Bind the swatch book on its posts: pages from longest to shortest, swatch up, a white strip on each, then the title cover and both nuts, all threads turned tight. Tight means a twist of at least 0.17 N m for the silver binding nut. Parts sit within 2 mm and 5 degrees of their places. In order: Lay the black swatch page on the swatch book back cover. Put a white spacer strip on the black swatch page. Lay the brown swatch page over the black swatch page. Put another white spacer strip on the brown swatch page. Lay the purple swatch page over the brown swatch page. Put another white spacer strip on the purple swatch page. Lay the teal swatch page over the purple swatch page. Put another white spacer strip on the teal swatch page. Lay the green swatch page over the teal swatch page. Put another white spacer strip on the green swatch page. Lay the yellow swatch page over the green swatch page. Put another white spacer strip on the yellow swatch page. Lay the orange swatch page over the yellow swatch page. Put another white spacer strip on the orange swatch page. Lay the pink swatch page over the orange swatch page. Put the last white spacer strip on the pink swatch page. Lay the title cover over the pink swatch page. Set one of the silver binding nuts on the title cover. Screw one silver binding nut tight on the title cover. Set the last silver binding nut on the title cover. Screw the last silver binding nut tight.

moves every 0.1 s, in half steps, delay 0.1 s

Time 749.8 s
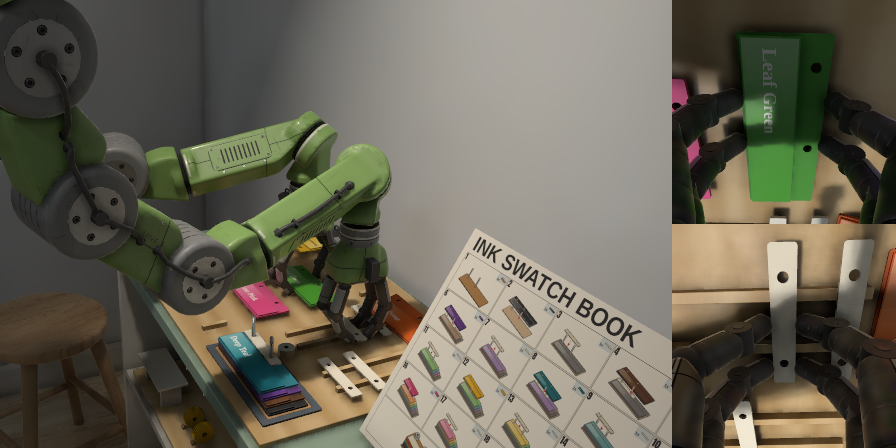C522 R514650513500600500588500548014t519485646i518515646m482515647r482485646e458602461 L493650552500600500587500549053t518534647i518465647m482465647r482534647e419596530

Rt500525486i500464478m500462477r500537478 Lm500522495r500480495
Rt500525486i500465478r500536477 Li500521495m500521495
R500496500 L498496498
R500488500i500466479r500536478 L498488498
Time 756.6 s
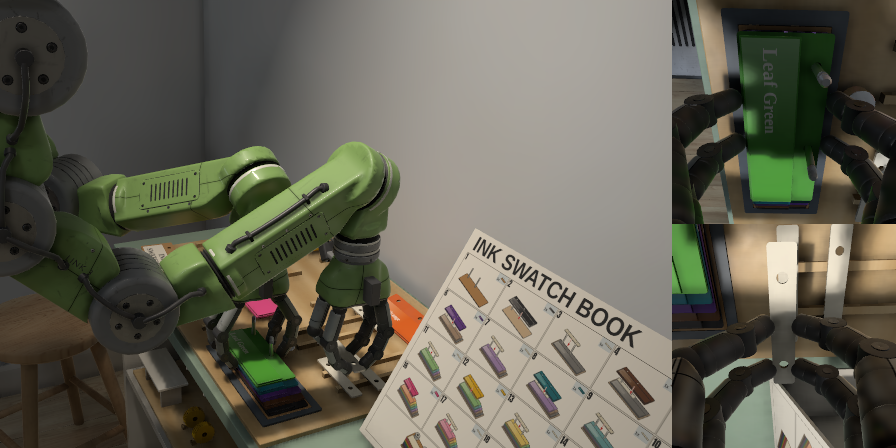C522 R511638473500600500588500548010t519487645i518513645m482513646r482486645e446604442 L477646488500600500588500548059t518537646i518462646m482462646r482537646e405599510

hold
hold
L498496500
L498488500
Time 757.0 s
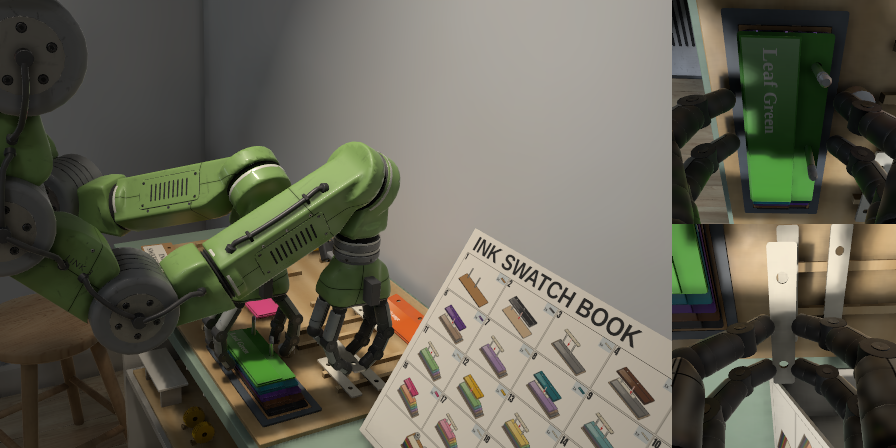C522 R511638473500600500588500548010t519487645i518513645m482513646r482486645e446604442 L477646488500600500588500548068t518542646i518458646m482458646r482542646e405599510

L498478500
L498468500
L498458502
L498450506
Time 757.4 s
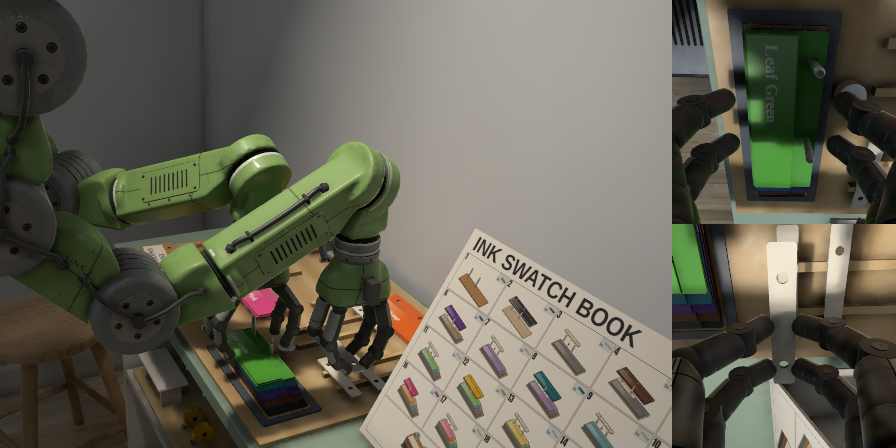C522 R511638473500600500588500548010t519487645i518513645m482513646r482486645e446604442 L477640488500600500588500548068t518542646i518458646m482458646r482542646e406597510

L501454522500496500500
L502466542500490500500
L505482566500472500500
L509494588500444500500e499494524
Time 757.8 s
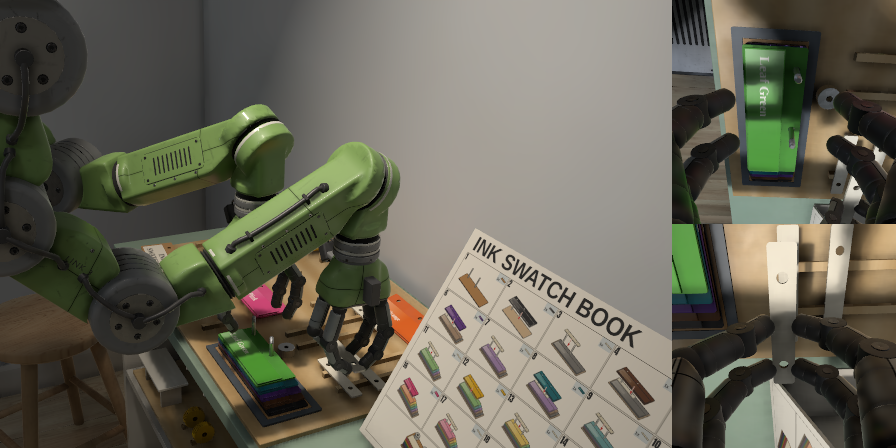C522 R511638473500600500588500548010t519487645i518513645m482513646r482486645e446604442 L478633496501600500583500556068t518542646i518458646m482458646r482542646e406593512

R494496502 L508502600500426500500e501500528
R488492506 L508506604500420500500e505506528
R473488513 L510506604502418500500
R459482520 L508508604502418500500
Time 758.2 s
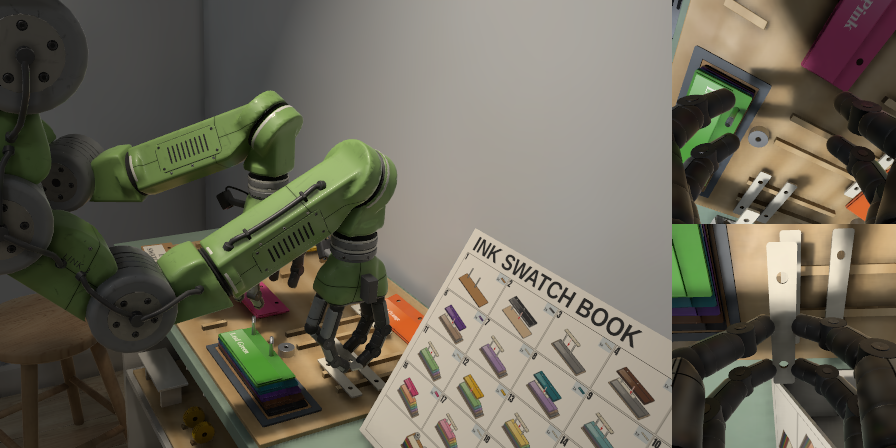C522 R509637474500600500588500548010t519487645i518513645m482513646r482486645e445603441 L481634517500600499541501591068t518542646i518458646m482458646r482542646e407594518

R445480528 L508510604502418500500
R428484537 L508510604500418500500
R420490543 L510508602502418500500
R418496543500500502500 L510508602502420500500
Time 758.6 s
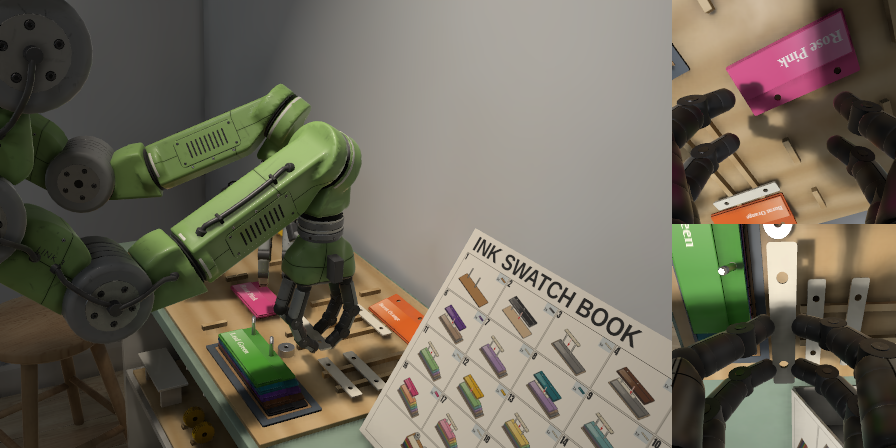C522 R496634481501600500588499548010t519487645i518513645m482513646r482486645e437600440 L483636539500600499482501598068t518542646i518458646m482458646r482542646e411596525

R426502537e468490487 L510510604502420500500
R441508530e476488489 L510510602502420498500
R461512520e486496491 L510508602502418498500e515506523
R480514511e494504496 L510508602502418500500e511496522
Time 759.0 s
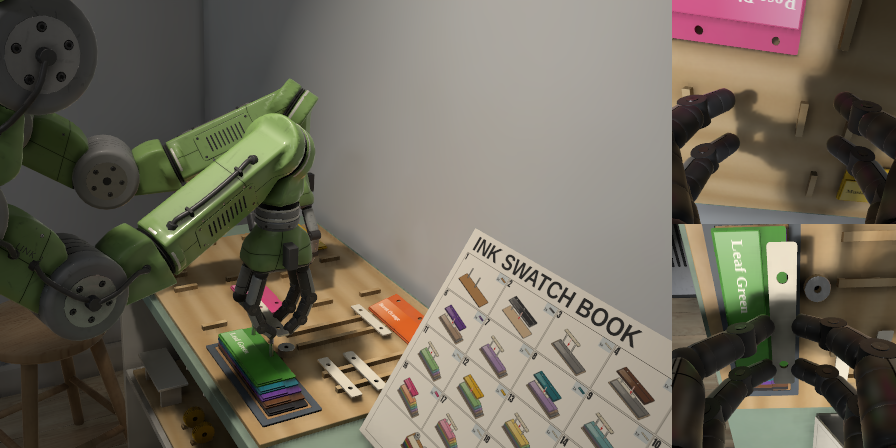C522 R484635488500600499588500548010t519487645i518513645m482513646r482486645e431598437 L485639560500600500431500572068t518542646i518458646m482458646r482542646e416598533

R492510504 L510506602500420500500
L510508602500420500500
L510508602502418500500
L510508600502418498500
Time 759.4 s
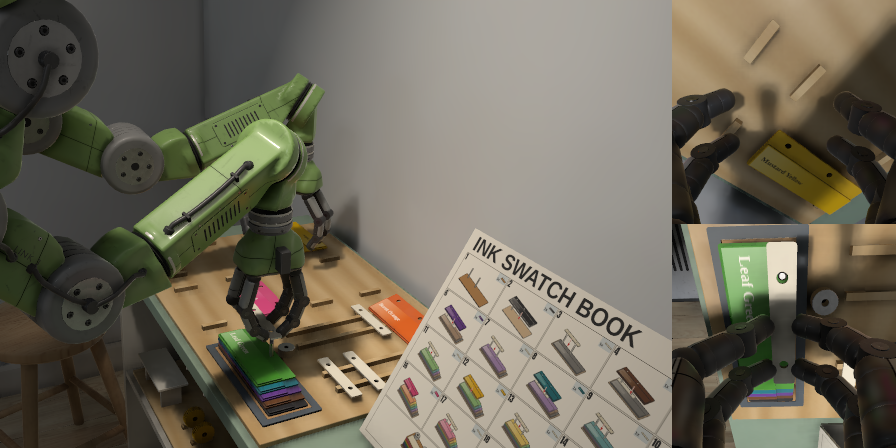C522 R483637488500600500588500548010t519487645i518513645m482513646r482486645e431599437 L488641582499600499402499522068t518542646i518458646m482458646r482542646e423594544

L508506590502420498500
L507504576502420498500
L504504554502428498500
L503502532502442498500
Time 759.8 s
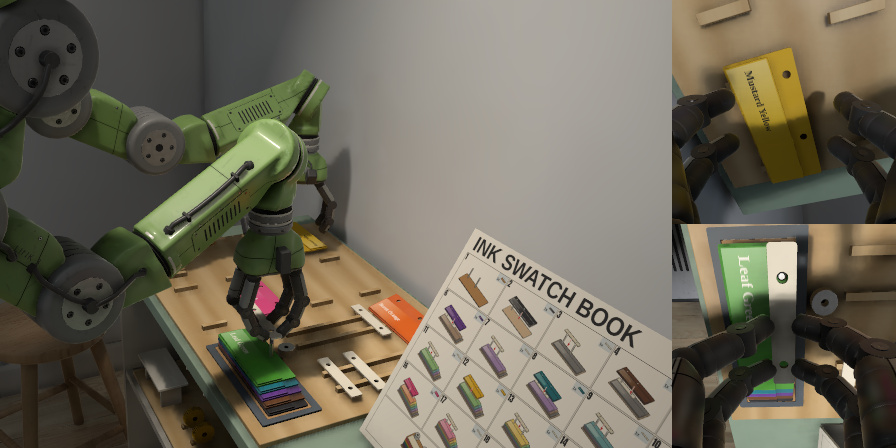C522 R483637489500600500588500548010t519487645i518513645m482513646r482486645e431599437 L489642599500600499406499466068t518542646i518458646m482458646r482542646e428590554

L501500514502464498500
L502498504502484498500
hold
hold
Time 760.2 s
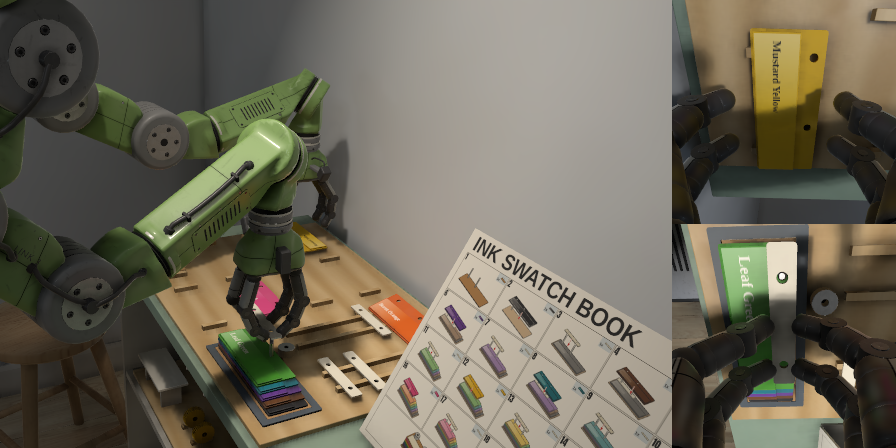C522 R483637488500600500588500548010t519487645i518513645m482513646r482486645e431599437 L490642601500600500413500450068t518542646i518458646m482458646r482542646e428589555

L498498498
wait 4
R500502498
R500506498500498500500
R500508498e498496498
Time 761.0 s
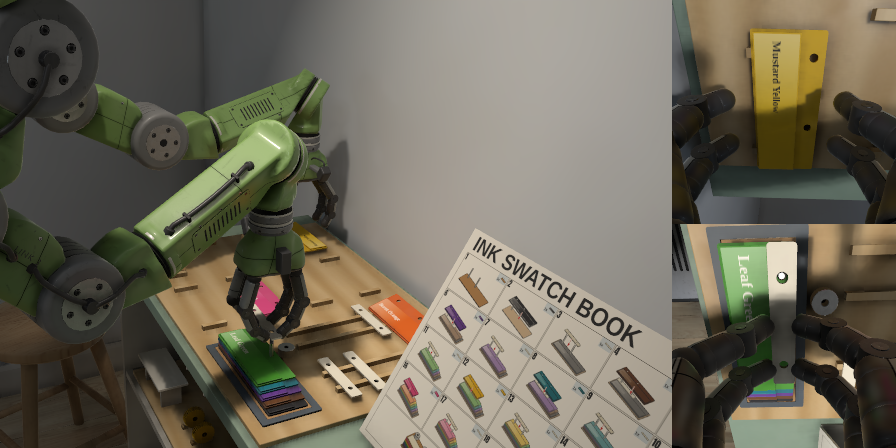C522 R483637488500600500587500548010t519487645i518513645m482513646r482486645e431599437 L490642601500600500413500451068t518542646i518458646m482458646r482542646e428589555

R498506498e496494498
R498506498
R498506498
hold
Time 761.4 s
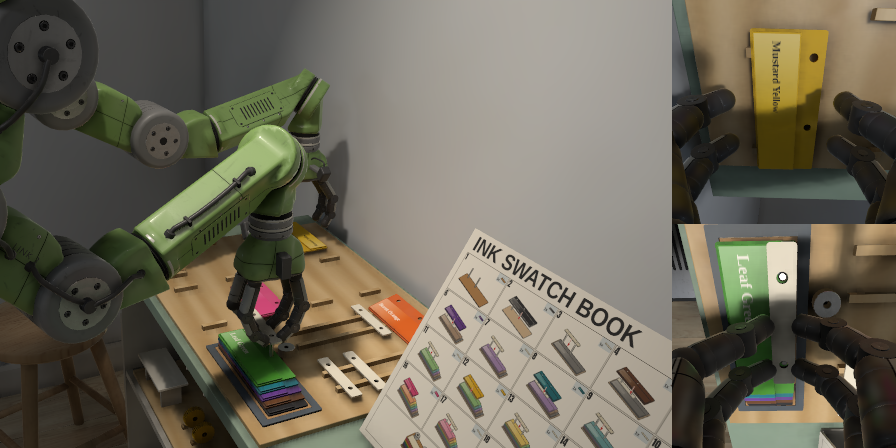C522 R483639488500600500587500549010t519487645i518513645m482513646r482486645e431599436 L490642601500600500413500451068t518542646i518458646m482458646r482542646e428589555

hold
Rm500463476
R498500498
L498500498
R498502498 L498506498
R498504500500498500500 L496514498
R498508500 L496522498
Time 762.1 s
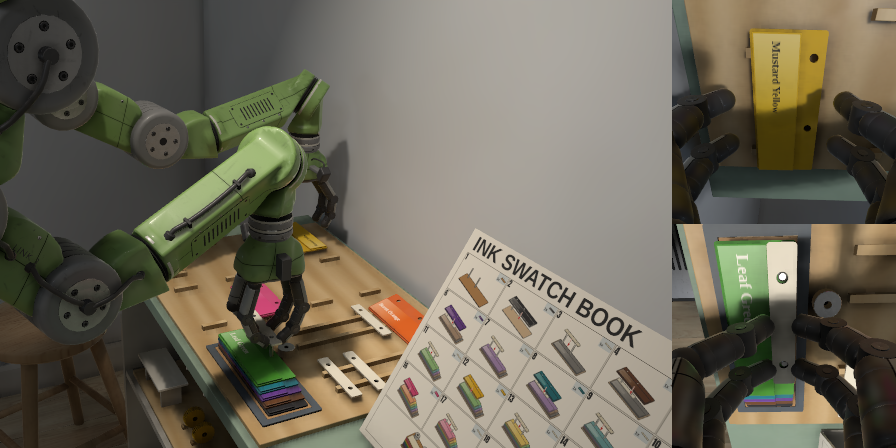C522 R483639488500600500587500549010t519487645i518513645m482513646r482486645e431599436 L490644601500600500413500451068t518542646i518458646m482458646r482542646e428589555

R498510500 L496526498500500502500
R500512498 L496522498
R500512498 L498516498
R498510498 L500510500
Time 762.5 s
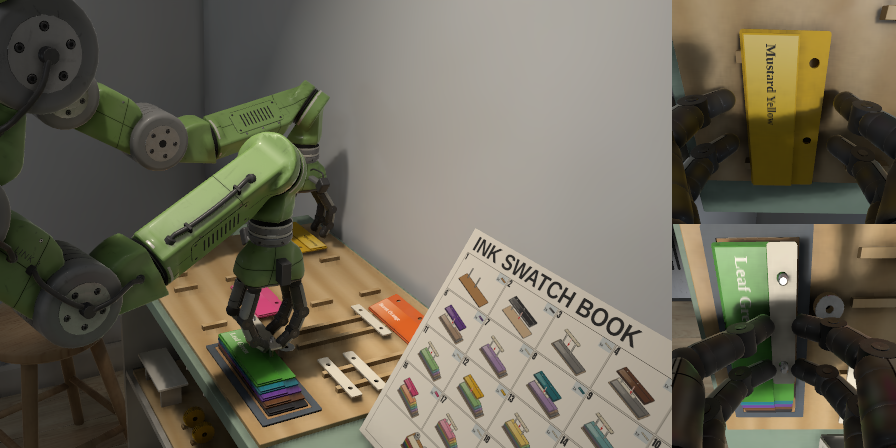C522 R483642488500600500587500550010t519487645i518513645m482513646r482486645e430601436 L489649601499600500413499451068t518542646i518458646m482458646r482542646e428590555

R498506498 L500506498
hold
L498500498
hold
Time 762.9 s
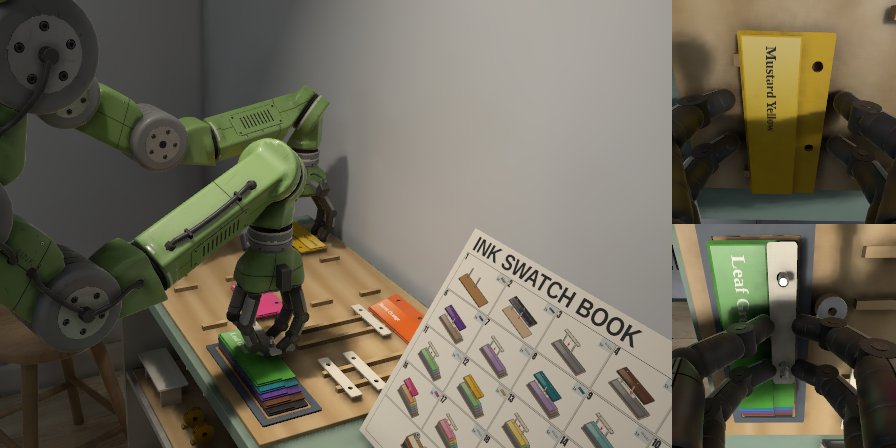C522 R483643488500600500587500550010t519487645i518513645m482513646r482486645e430601436 L489650601499600500413499451068t518542646i518458646m482458646r482542646e428590555

hold
hold
hold
L498496498
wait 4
Rt500512495i500482492m500479490r500519492
Rt500499500i500499500m500499500r500501500
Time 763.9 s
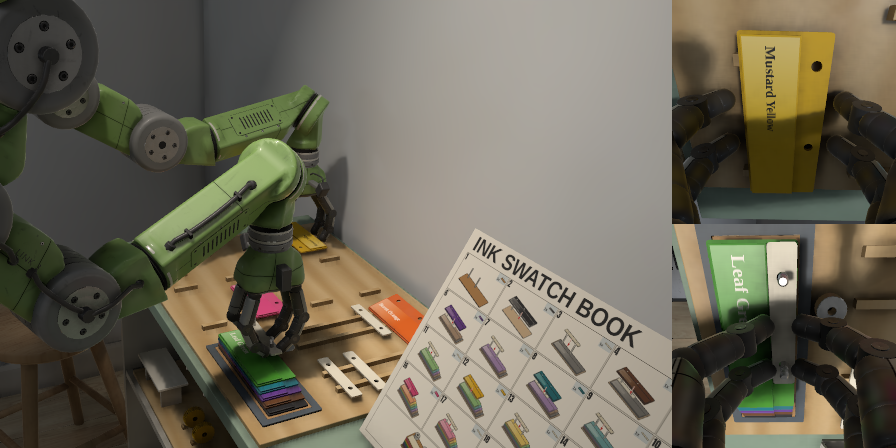C522 R483643488500600500587500550010t519487645i518513645m482513646r482486645e430601436 L489650601499600500413499451068t518542646i518458646m482458646r482542646e427590555

Ri500501500m500501500r500499500
Rt500499500i500501500m500501500r500499500
Rt500499499i500501499m500501499r500499499
Rt500498500i500502500m500502500r500498500
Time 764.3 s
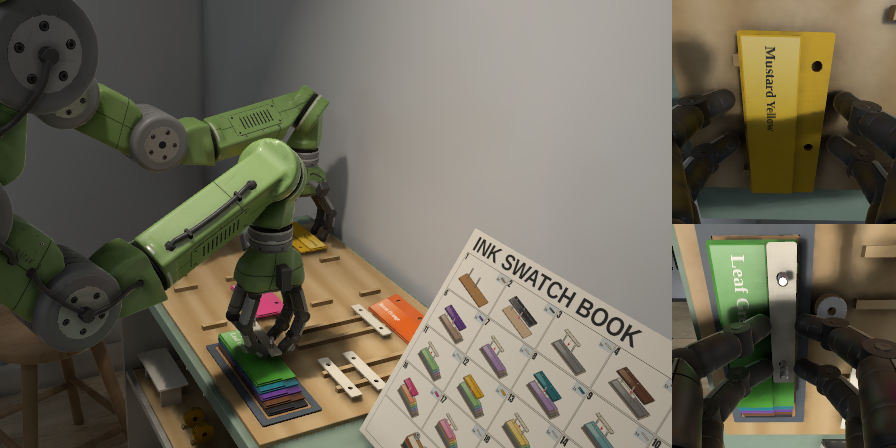C522 R483643488500600500587500550015t519484646i518515646m482515646r482484646e430601436 L489650601499600500413499451068t518542646i518458646m482458646r482542646e428590555

Rt500497500i500503500m500503500
Rt500498500i500502500m500502500r500498500
R498492500t500499500i500503500m500504500r500498500
R498482500t500499500r500498500
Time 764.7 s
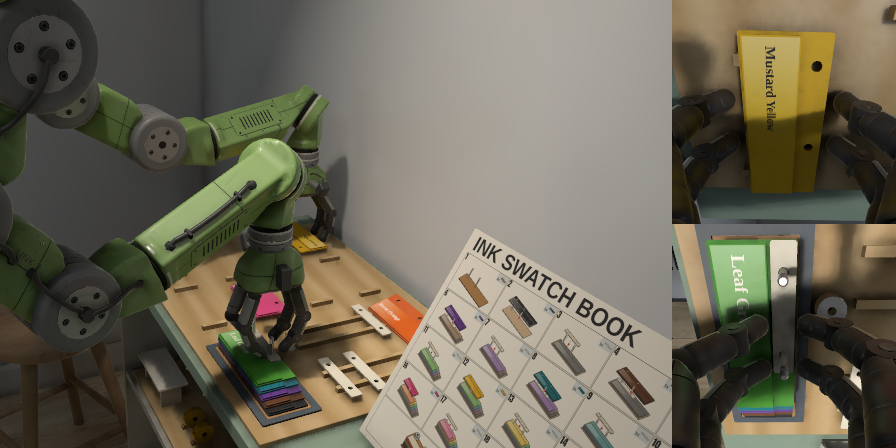C522 R483643488500600500587500550020t519481645i518518646m482517646r482482646e430601436 L489650601499600500413499451068t518542646i518458646m482458646r482542646e428590555

R502466502t500498501i500502501
R508450506i500502501r500499501e512464510 Le502500502
R527452519e525454525 Le502502502
R553470538r500499500e546462544 L500498498
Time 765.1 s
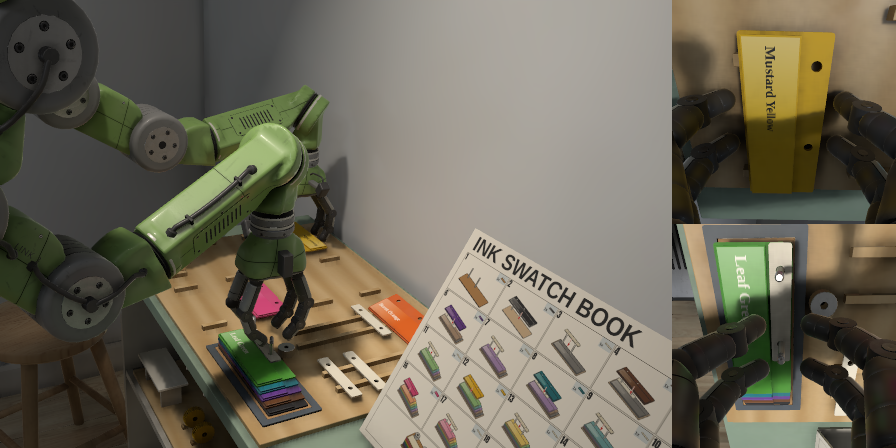C522 R484635490500600500587500550024t519480646i518520647m482520646r482480647e433595439 L489650601499600500413499451068t518542646i518458646m482458646r482542646e428590555

R572488553e564480561
R578500559e568488563
R578512559502502498500
R576520557
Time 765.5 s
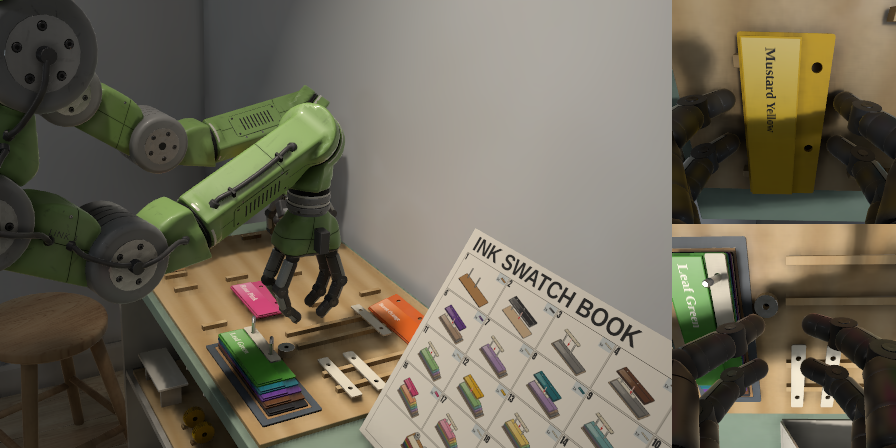C522 R499634500499600499587501550025t519480646i518521647m482520646r482479646e447591451 L490650601499600500413500451068t518542646i518458646m482458646r482542646e428591555

R574524557
R574526555
R568524551
R556520542
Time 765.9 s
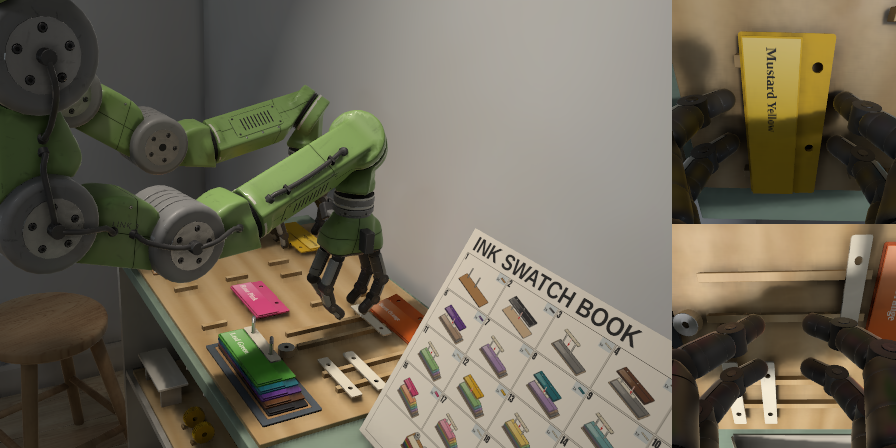C522 R514639512499600499587501549025t519480646i518521647m482520646r482479646e460589463 L490650601500600500413500451068t518542646i518458646m482458646r482542646e427591555

R541514530
R523508517
R512504508
hold
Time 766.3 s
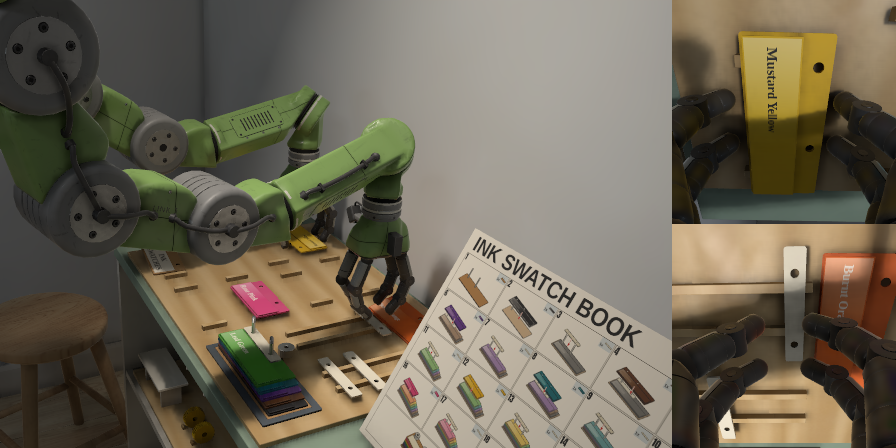C522 R522642518499600500587501549025t519480646i518521647m482520646r482479646e465588467 L490650601499600500413500451068t518542646i518458646m482458646r482542646e427591555

hold
hold
R500510498500502500500 L498498498
R500520498
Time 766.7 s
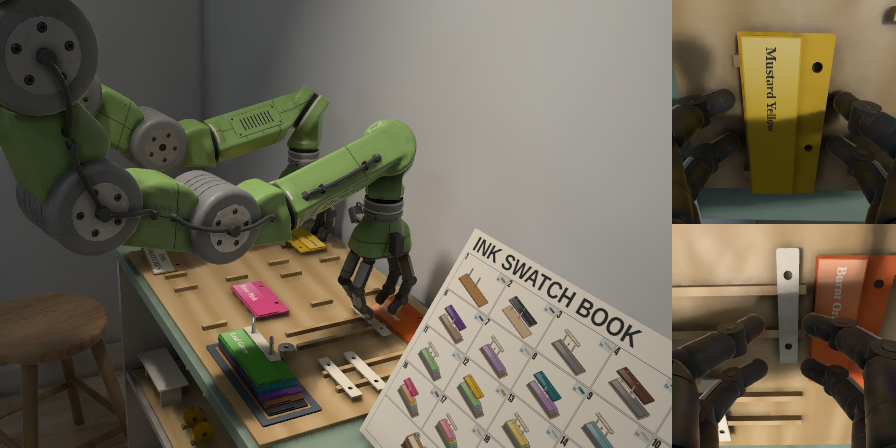C522 R523642518500600500587500549025t519480646i518521647m482520646r482479646e465588467 L489650601499600500413499451068t518542646i518458646m482458646r482542646e427591555

R500526498
R500524498
R498520498
R498514498
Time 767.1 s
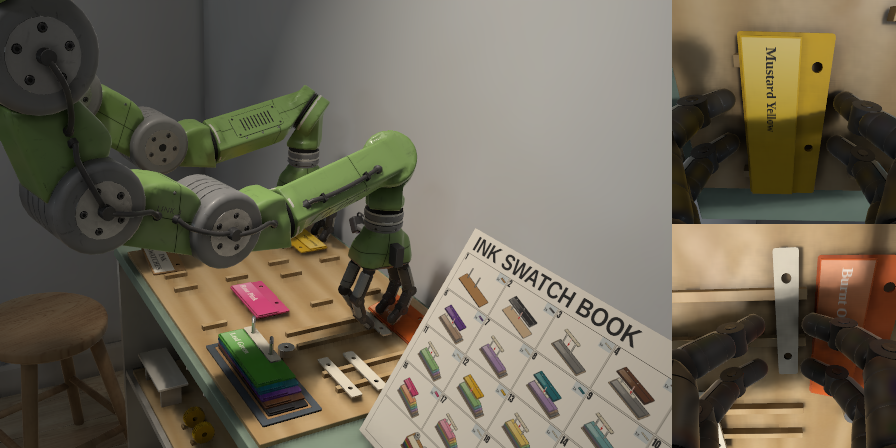C522 R523648518500600500588500548025t519480646i518521647m482520646r482479646e465590467 L489650601499600500413499451068t518542646i518458646m482458646r482542646e427591555

R498508498
R498504496
R496500496
R494500496
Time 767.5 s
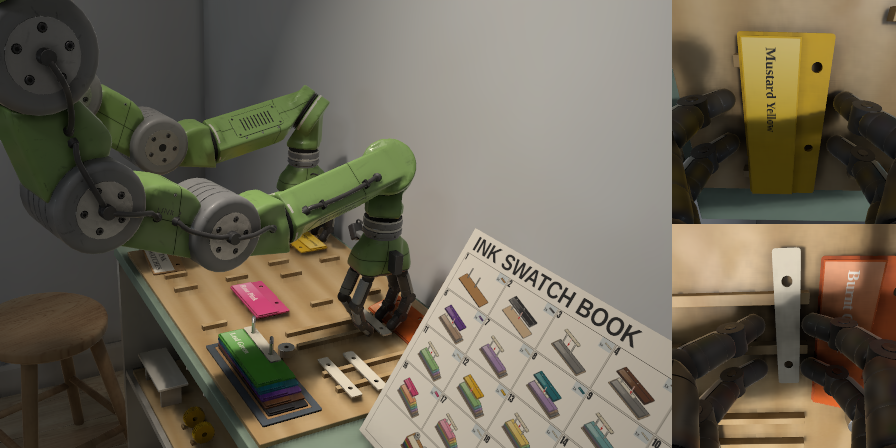C522 R523650518500600500588500548025t519480646i518521647m482520646r482479646e465591466 L489650601499600500413499451068t518542646i518458646m482458646r482542646e427591555

R494498496
R494500496
hold
R498504498
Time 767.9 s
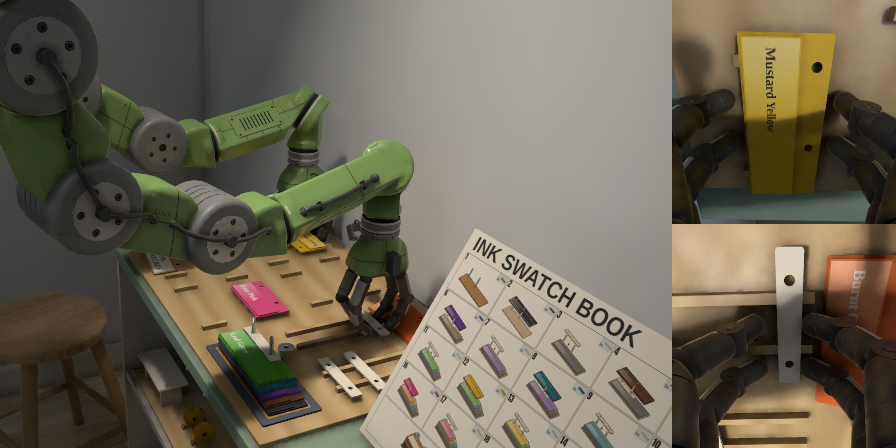C522 R522650518500600500588500548025t519480646i518521647m482520646r482479646e464591466 L489650601499600500413499451068t518542646i518458646m482458646r482542646e427591555

hold
R498502498
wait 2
Rt500504500i500495500m500496500r500504500 Lt500494500i500506500m500506500r500494500
Lt500489500i500511500m500511500r500489500
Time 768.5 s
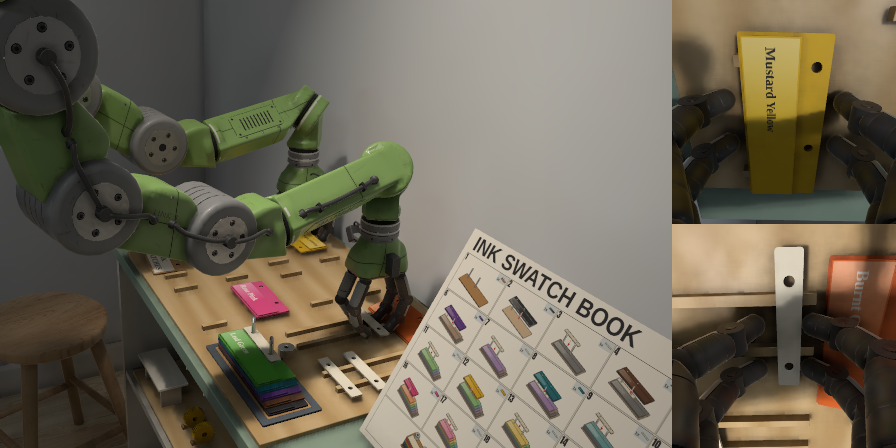C522 R522650518500600500588500548025t519480646i518521647m482520646r482479646e464591466 L489650601499600500413499451068t518542646i518458646m482458646r482542646e427591555

Rt500504500r500504500 Lt500488500i500512500m500512500r500488500
Rt500504500i500494499m500496500r500504500 Lt500488500i500512500m500512500r500488500
Rt500504500i500494499m500496500r500504500 Lt500497499i500505499m500504499r500496499
Rt500501500i500498499m500499500r500501500 Lt500492497i500513497m500512497r500488497
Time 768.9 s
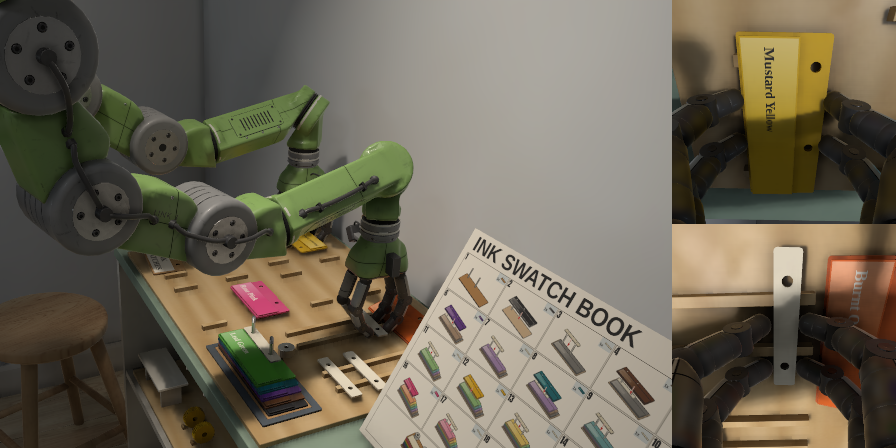C522 R522650518500600500588500548016t519485646i518517647m482516646r482484646e464591466 L489650601500600500413499451053t518534647i518464647m482465647r482535647e427591555

Rt500509496i500484494m500486494r500515494 Lt500487496i500521495m500521495r500481495
Rt500519490i500470485m500472485r500528485 Lt500485497i500522495m500521495r500479495
Rt500526486i500463478m500464478r500537478 Li500521495
Rt500525486r500535479
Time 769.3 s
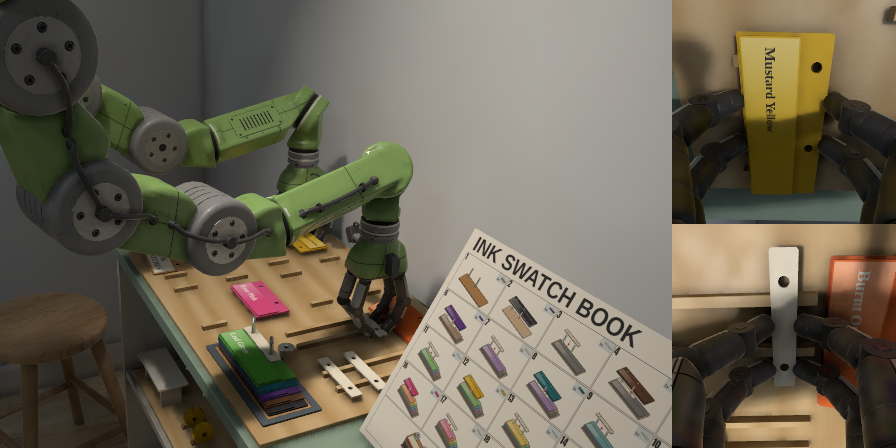C522 R522650518500600500588500548011t519487645i518514646m482513645r482487645e464591466 L489650601499600500413499451052t518534646i518465646m482466646r482534646e427591555

R500492498i500465479 L498492498t500486497
R498482496 L498482496
R497470486 L497472484500502500500
R493462470 L495466462500508500500
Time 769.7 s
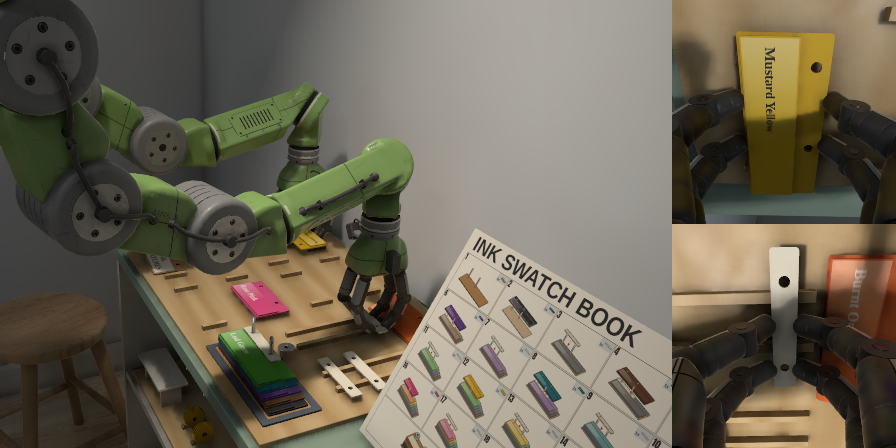C522 R521648517500600500588500548010t519488645i518514646m482513645r482487645e464591465 L489647600500600500413500451052t518534646i518465646m482465646r482534646e427591554

R488462443 L493470436500530500500
R479474415 L490482410500562500500
R476484399 L488494393500586500500
R474488395 L488498387500596500500
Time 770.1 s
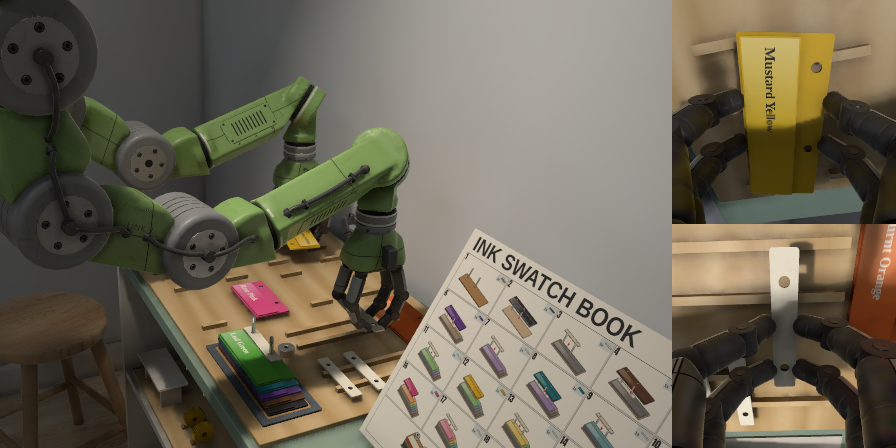C522 R518642502500600501588499548010t519488645i518514646m482513645r482487645e457594455 L488643583501600501401501487052t518534646i518465646m482466646r482534646e422597544

R476488395 L488500387498598502500
R476490397 L488500389498596502500
R478490407 L488500389498596502500
R481492423 L486496389500596502500
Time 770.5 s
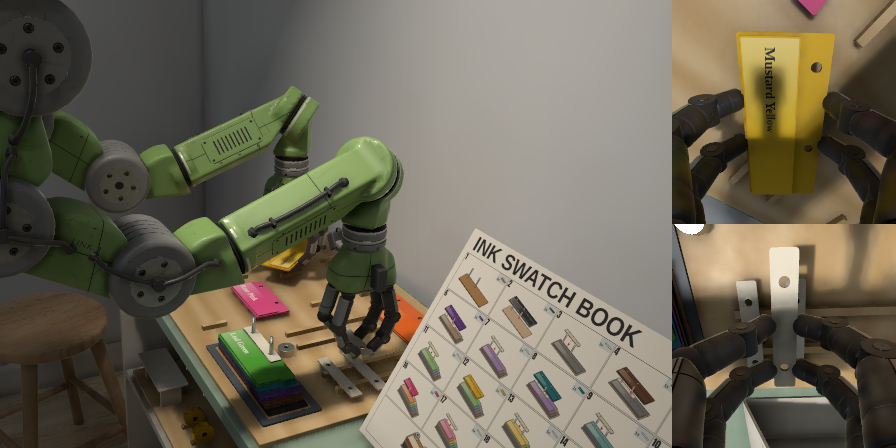C522 R513639481500600501588499548010t519488645i518514646m482513645r482487645e447596444 L485643560500600500415500553052t518534646i518465646m482466646r482534646e416601533

R488494445 L488488391500596502500
R491496466 L488476393498596502500
R495498484 L490468398498596502500
L488464397498596500500
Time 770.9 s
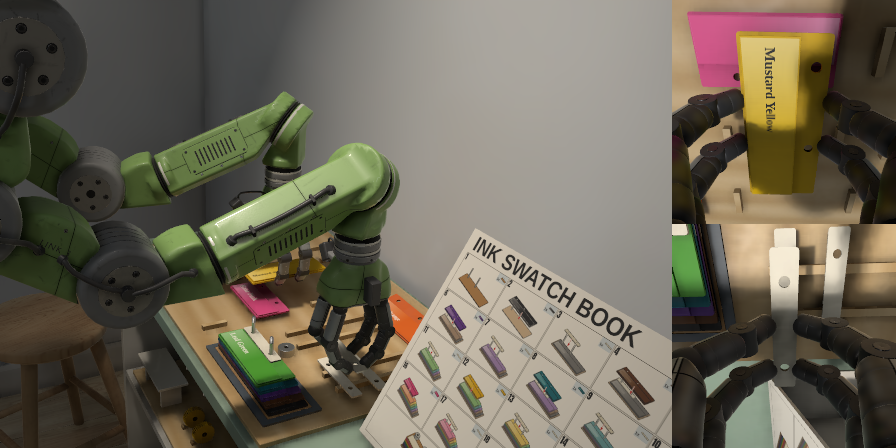C522 R511639473500600500588500548010t519488645i518514646m482513645r482487645e444595440 L483639538500600501469499595052t518534646i518465646m482466646r482534646e411600525

R498498498 L488468395498594500500
L488476393498594502500
L488486393498596502500
L488494391498596500500
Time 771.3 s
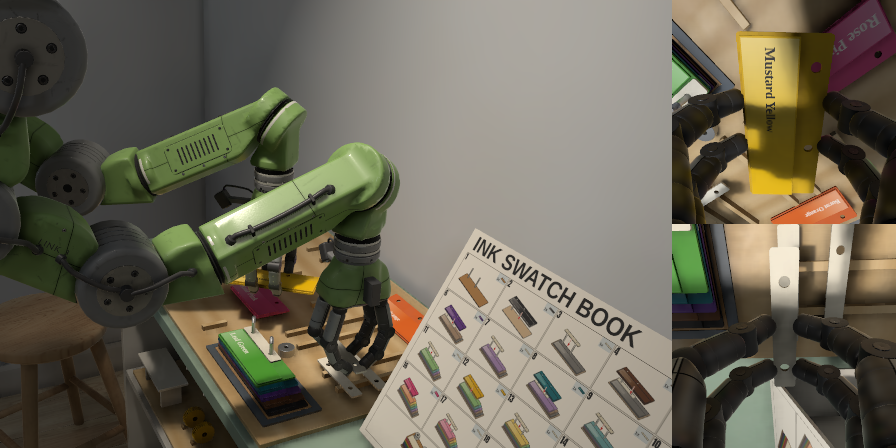C522 R511638473500600500588500548010t519488645i518514646m482513645r482487645e444595440 L481634516500600500536500593052t518534646i518465646m482466646r482534646e408596518

L488498391498596500500
L486500393500594500500
L488500405498574500500
L489504424498540500500
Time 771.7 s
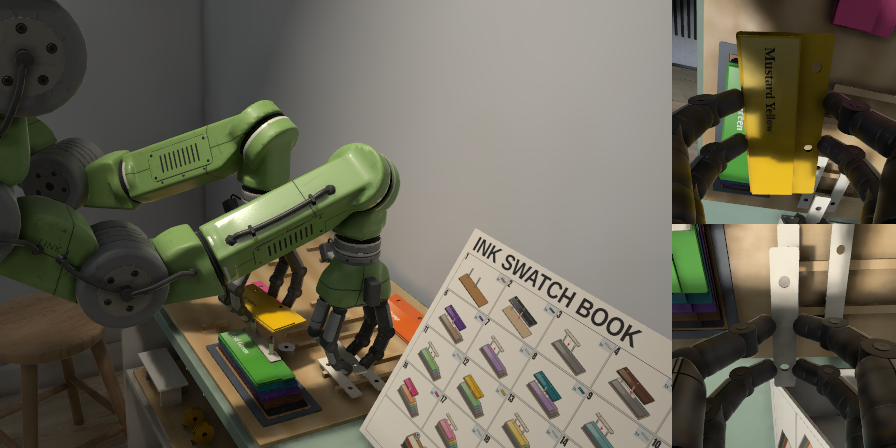C522 R511639472500600500588500548010t519488645i518514646m482513645r482487645e444595441 L478634495500600501585500553052t518534646i518465646m482466646r482534646e407594512

L494506448
L495510470
L496508490
L498502498
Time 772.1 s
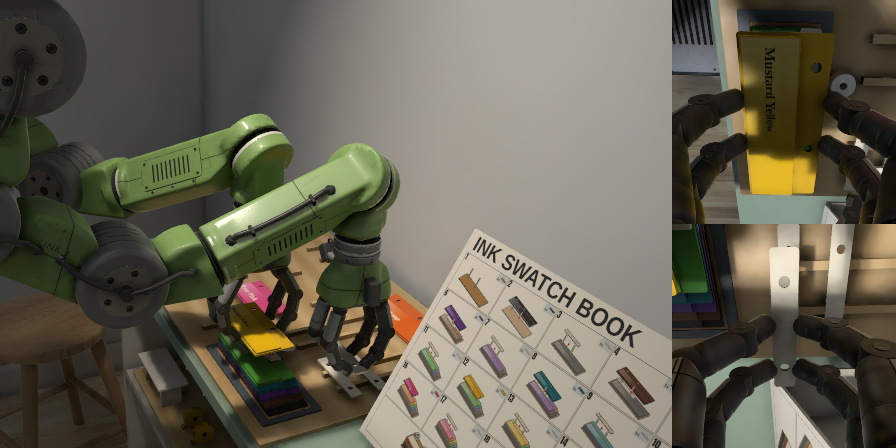C522 R511639472500600500588500548010t519488645i518514646m482513645r482487645e444595441 L478636487500600500587500549052t518534646i518465646m482466646r482534646e407595510

L498500500
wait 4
R498498502 L498500502
hold
hold
hold
